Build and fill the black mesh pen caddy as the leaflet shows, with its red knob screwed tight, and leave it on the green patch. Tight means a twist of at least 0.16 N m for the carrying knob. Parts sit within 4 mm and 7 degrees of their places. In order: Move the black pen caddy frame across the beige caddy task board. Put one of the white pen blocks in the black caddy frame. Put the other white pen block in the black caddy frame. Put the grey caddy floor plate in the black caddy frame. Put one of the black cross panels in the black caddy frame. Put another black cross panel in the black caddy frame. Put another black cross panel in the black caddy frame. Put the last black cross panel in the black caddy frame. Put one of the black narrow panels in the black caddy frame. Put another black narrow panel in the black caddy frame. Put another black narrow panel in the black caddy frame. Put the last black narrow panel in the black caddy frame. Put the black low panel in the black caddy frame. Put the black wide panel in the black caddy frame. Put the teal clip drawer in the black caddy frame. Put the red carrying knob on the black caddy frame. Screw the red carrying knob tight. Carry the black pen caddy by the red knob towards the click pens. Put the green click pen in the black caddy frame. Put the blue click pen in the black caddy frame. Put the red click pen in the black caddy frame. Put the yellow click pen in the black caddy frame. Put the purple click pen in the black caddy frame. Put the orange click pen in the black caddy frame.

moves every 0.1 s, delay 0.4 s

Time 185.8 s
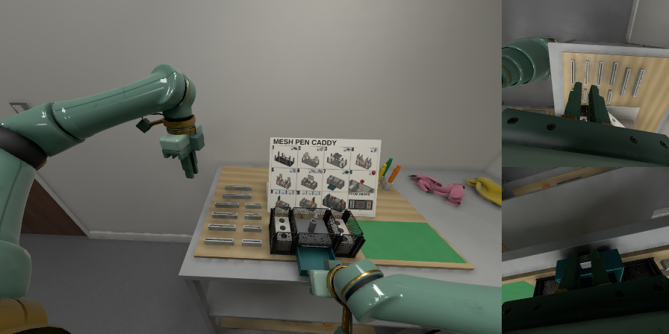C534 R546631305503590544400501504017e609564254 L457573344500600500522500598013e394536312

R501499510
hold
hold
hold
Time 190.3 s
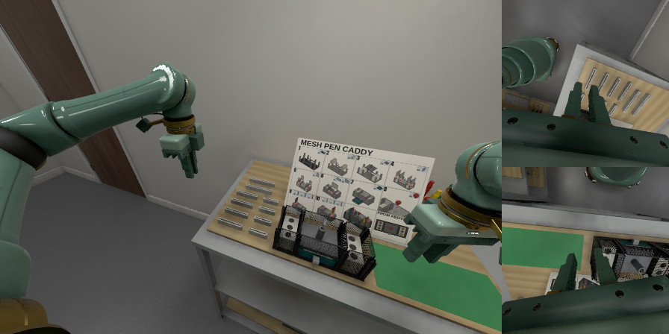C534 R583588296500600500400500504029e620532233 L457573344501600500522500598013e394536316

B510435583
B509436580
B508439578
B508443574
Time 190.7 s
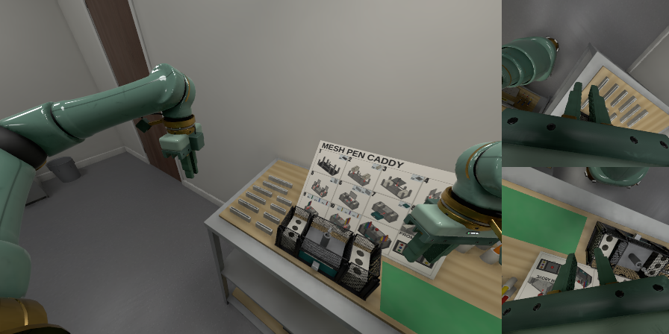C534 R583588296500600500400500504029e623532235 L457572344501600500522500598013e394536312

B507447568
B506452561
B505457555
B504463547
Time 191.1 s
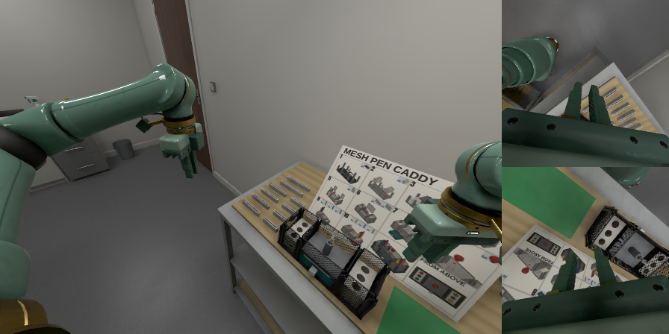C534 R583589296499600500400499504029e620532233 L457572344500600500522500598013e393536316

B503469539
B502476530
B501484521
B501491511
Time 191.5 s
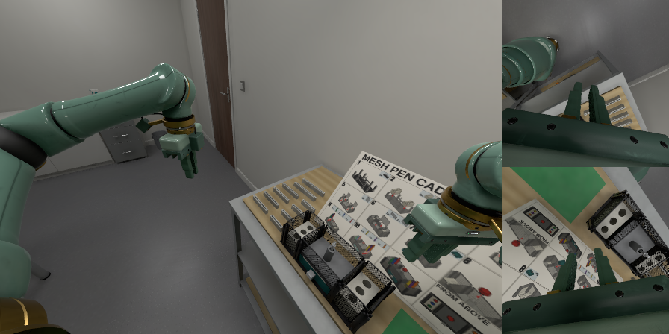C534 R583589296499600500400499504029e622532235 L457572344500600500522500598013e393536312

hold
hold
hold
hold
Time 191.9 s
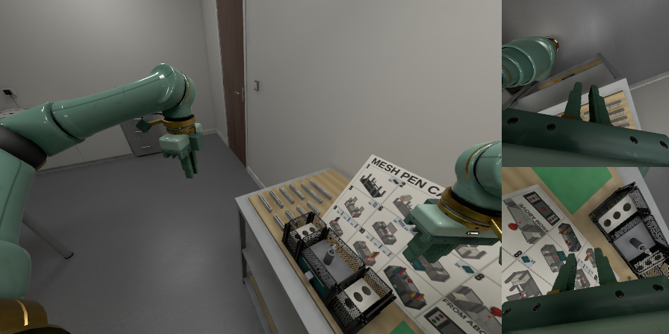C534 R583589296499600500400499504029e622532235 L456572344500600500522500598013e393536313

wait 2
R500500500 L500500500
R500505500e500504501 L500505500e500506502
R500513500e502510502 L500513500e500513502
R500517500e502514502 L500517500e499517503
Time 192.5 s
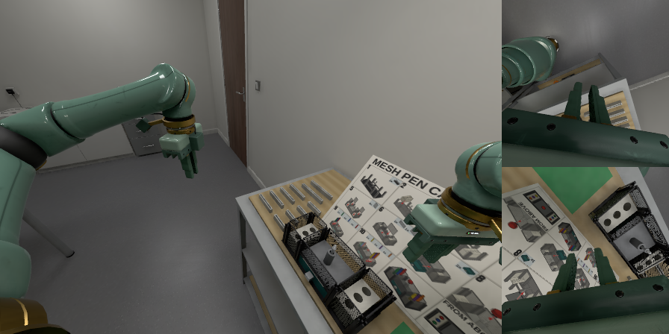C534 R583589296499600500400499504029e622532235 L457573344500600500522500598013e394536312

R500513500e502512501 L500513500e499515503
R500504499e501503500
L499500498
hold
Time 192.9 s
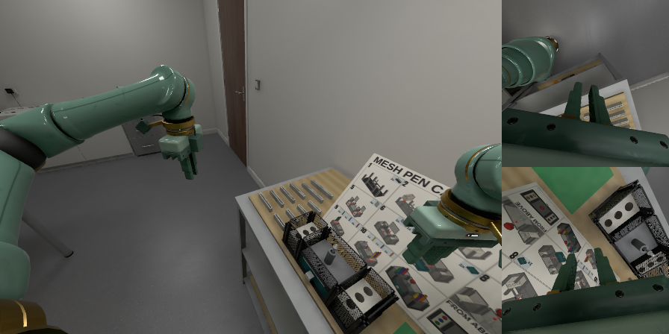C534 R582589294500600500400500504029e622532234 L456573342500600499522501598013e393536311

hold
hold
R511497489500505500512
R523494477500511500500
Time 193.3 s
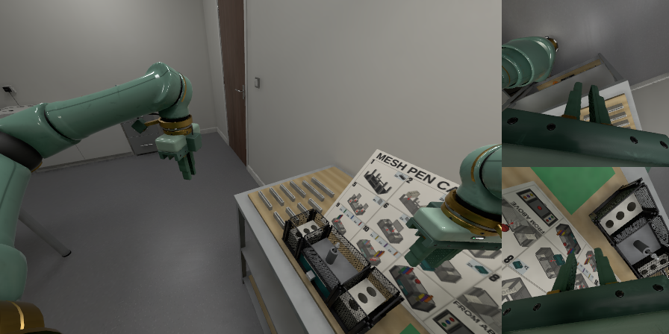C534 R582588293499600500400499504029e622530233 L456572342500600500522500598013e393536311

R533491468500515500500
R537490465500517500500
R539490463499518500500
R539490462499518500500
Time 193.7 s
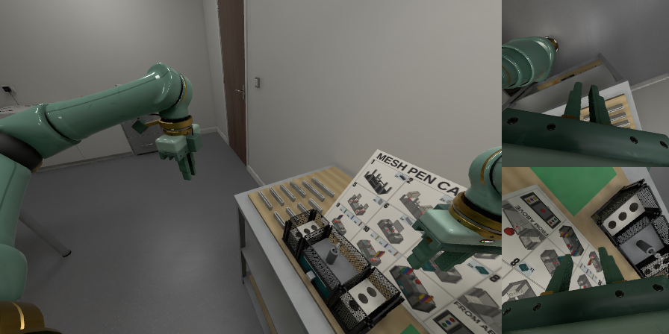C534 R585588290500600500400500509041e623530231 L456572342501600499522500598013e393536310

R540490462499518499500
R540490462499518499500
R540490463499518499500
R542491465499518499500
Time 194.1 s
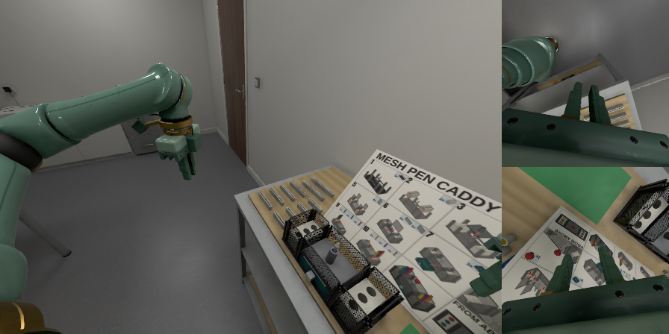C534 R600584276499600501405499533041e628531212 L456572342501600499522500598013e392536311

R545492470499519500500
R549493477499519500500
R553496486499519499500
R555501494499519499500
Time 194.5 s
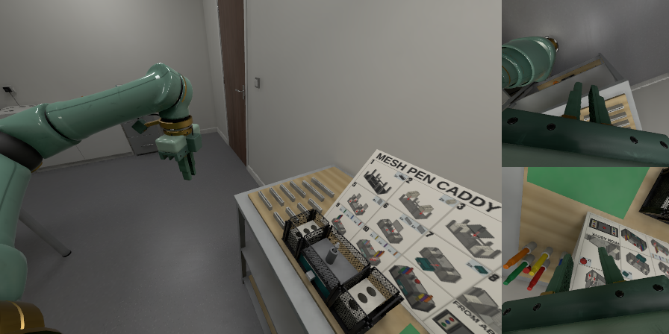C534 R617580260500600501417499556041e629537192 L456572342501600499522500598013e392536311

R554508502499517499500
R552515508499516499500
R549522513500514499500
R546526516500513499500
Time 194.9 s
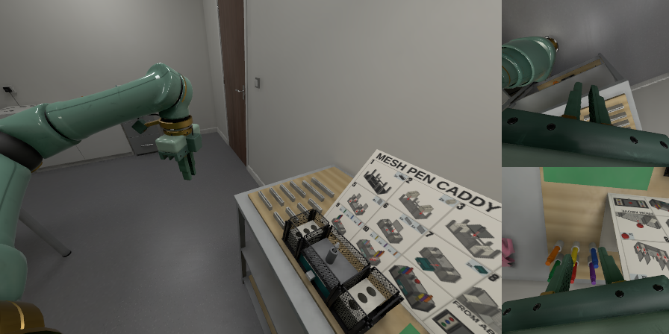C534 R638578252499600501435499576041e628542183 L456572342500600500522500598013e392536311

R544529516500512498500e504496531
R542532513501512498500e503498533
R538538506501511498500
R532543497501510498500
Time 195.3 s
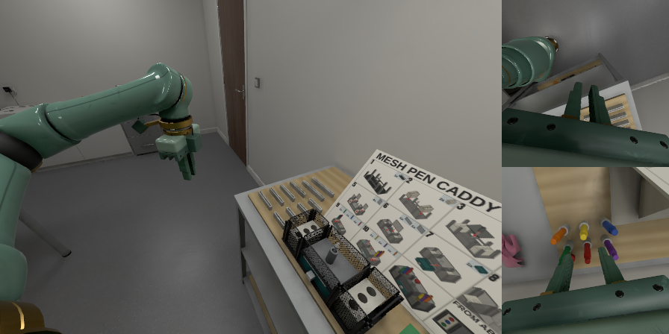C534 R661587257498600499456500590041e629540193 L456572342500600500522500598013e392536311

R525544485500510498500
R520541476500510499500
R515535476501508499500
R509527482501505499500
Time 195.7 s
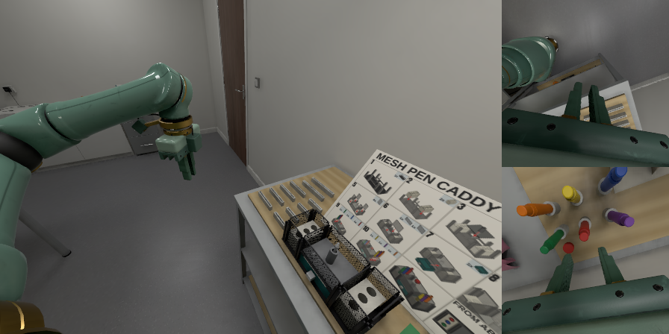C534 R677602259499600499471500596041e630541205 L456572342500600500522500598013e392536311

R504515491
R501505497
hold
hold
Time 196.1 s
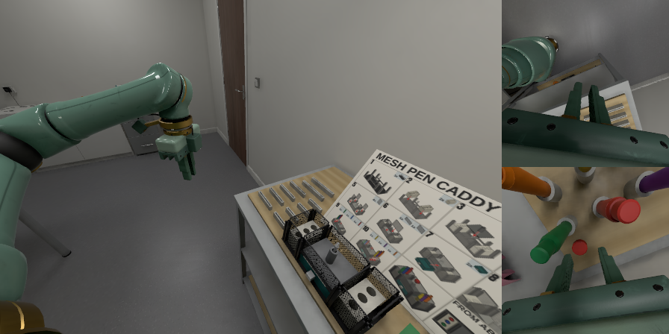C534 R683616251499600500481500598041e630546205 L456572342500600500522500598013e392536311

R499509499500500499500
R499519498
R499520498
R500514499
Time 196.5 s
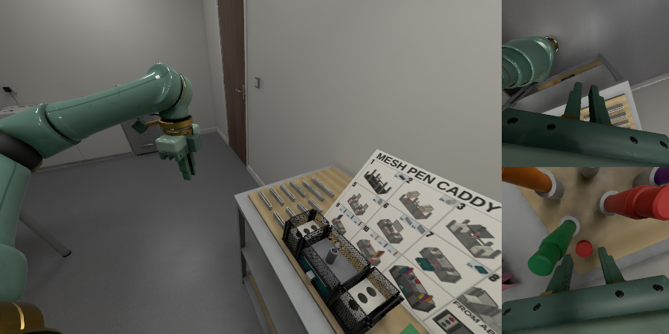C534 R684619250500600500482500598041e630547204 L456572342500600500522500598013e392536311

R500507499
hold
hold
R499499500501500500460
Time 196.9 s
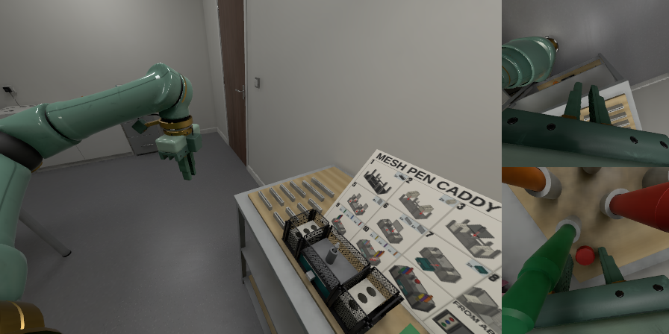C534 R683625249500600500482500598041e630549204 L456572342500600500522500598013e392536311

hold
R500500500
hold
hold
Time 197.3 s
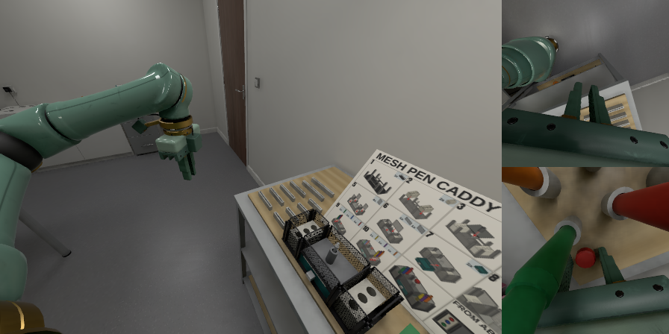C534 R683626249500600500482500598041e630550205 L456572342500600500522500598013e392536311

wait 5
R500483500
R500465500
R500451500e500481491
R499445500
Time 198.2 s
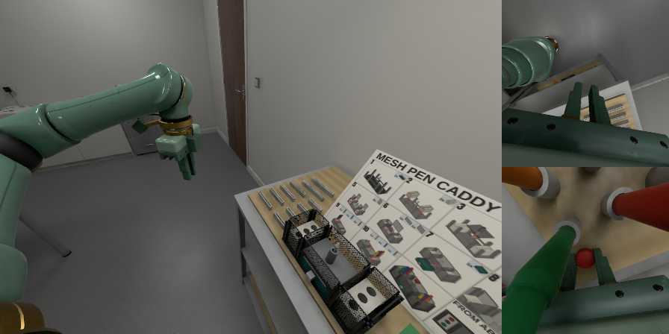C534 R683626249500600500482500598028e630550205 L456572342500600500522500598013e392536311

R497443499499500500500
R493445497
R481452493499497500500
R466461490499494500500
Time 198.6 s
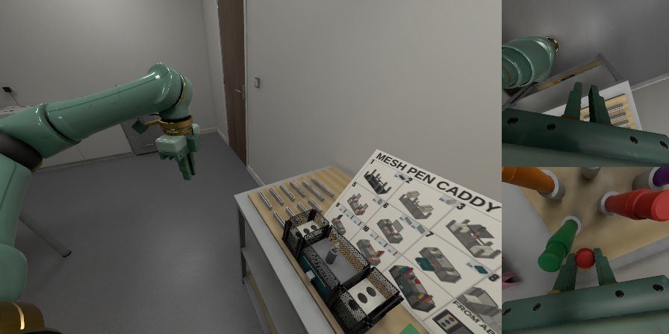C534 R683615249501600501482499598028e630546201 L456572342500600500522500598013e392536311

R454475492500492501500
R447487496500490502500
R443495500499489502500
R442498501499489501500
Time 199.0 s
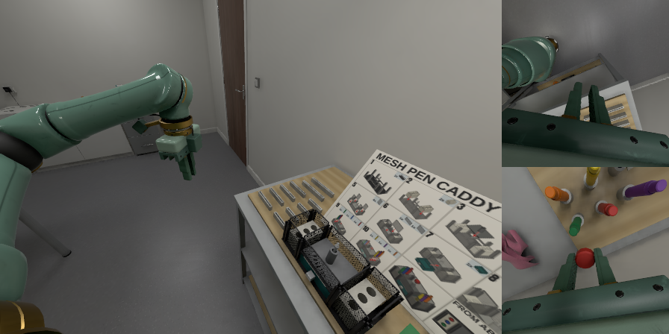C534 R680592248501600500481500598028e630540195 L456573342500600499522500598013e392536311

R442498503499489501500
R442497505499489502500
R443497510499489502500
R444496515500488502500
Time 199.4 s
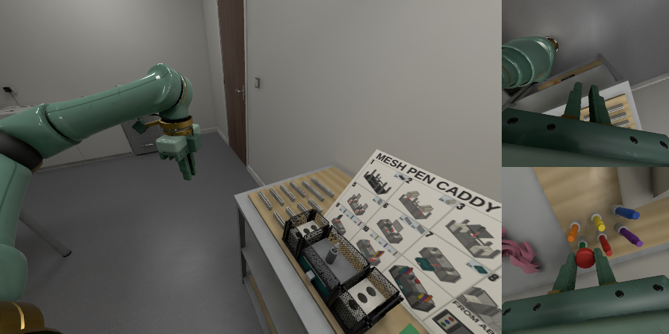C534 R659585246502600501468500595028e627544182 L456572342500600499522500598013e392536311

R445494518500488501500
R446493520500488501500
R447494522499488501500e505480529 Le500500501
R447494522499488502500e503475534
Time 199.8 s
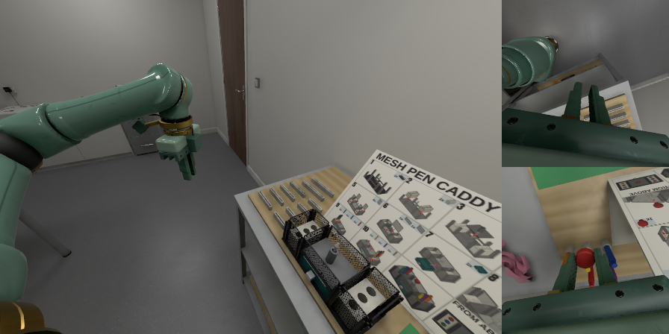C534 R633584250502600500452501588028e627544180 L456572342500600500522500598013e392536311

R447493522500488501500e502476537
R447493522500488501500e500479541
R447493522500488501500e496476545
R447494522500489502500
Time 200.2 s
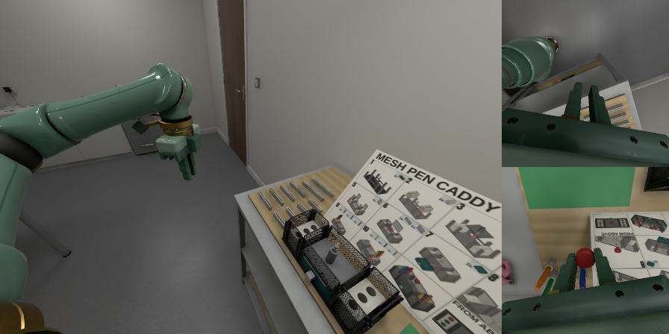C534 R613582258502600500439501579028e629540189 L456573342500600500522500598013e393537311

R448496525500489501500
R450500529500488501500
R455505535501488501500
R459509539501489502500
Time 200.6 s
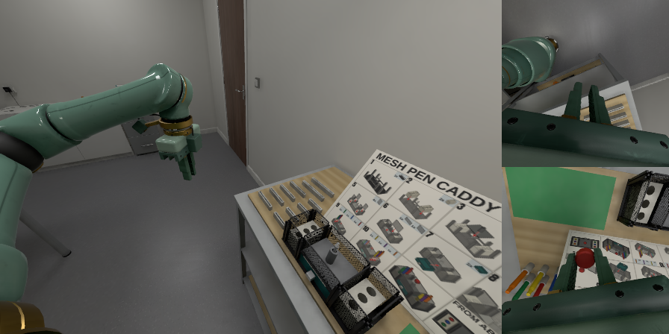C534 R589578268502600500425502566028e627526211 L456572342500600500522500598013e393536311

R463512542501490502500
R465514543500490501500
R466515544500490501500
R467516542501490501500
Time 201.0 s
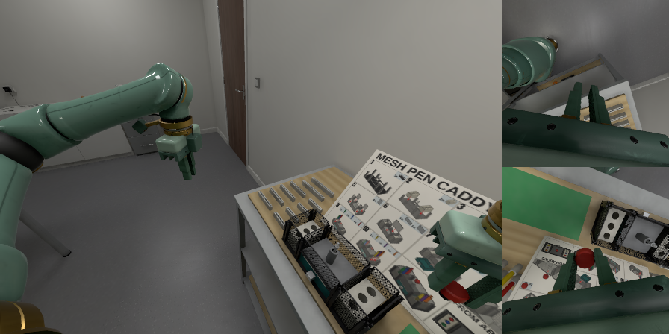C534 R572579279502600500416502554028e622521229 L456572342500600500522500598013e393536311

R475519532502493501500
R484520520502496500500
R492513509501498501500
hold
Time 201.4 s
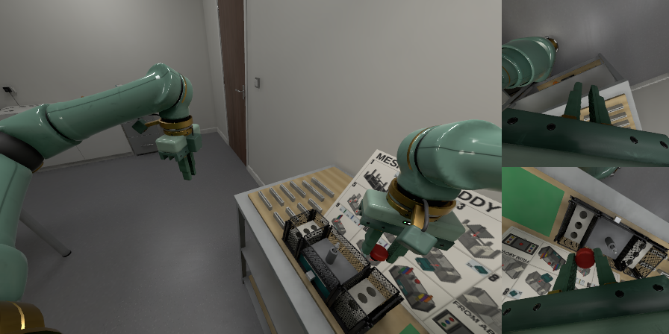C534 R557584297501600499409501542028e610523250 L456572342500600500522500598013e393537311

hold
hold
hold
R500501502
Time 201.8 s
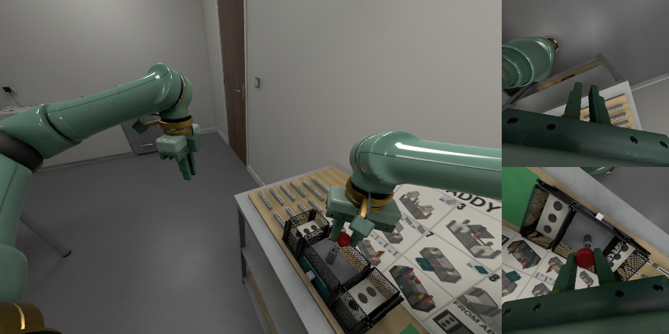C534 R550591307501600500406501535028e603529259 L456572342500600500522500598013e393537311

R500503504501500499500
R500506504
R500508501
hold
R500502499
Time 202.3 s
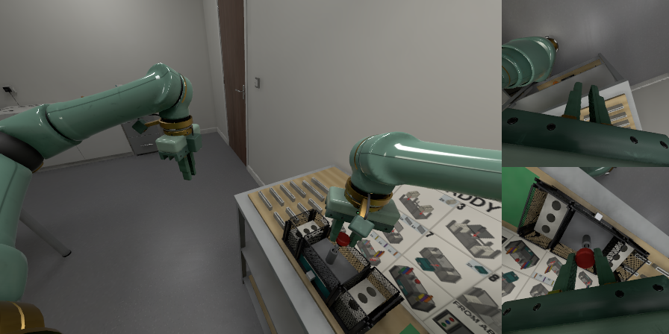C534 R550591308500600500406500535028e603529260 L456572342500600500522500598013e393537311

hold
hold
hold
hold
